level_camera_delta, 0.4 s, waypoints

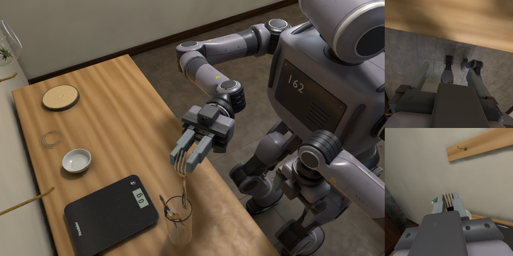R -18 454 326, -49 -6 -87, -87 3 49, 23. L 237 668 352, 0 100 0, -50 0 86, 94. Camera 787, 0 75 66, 100 0 0

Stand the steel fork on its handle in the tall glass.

R502583500500500500477 L500500500
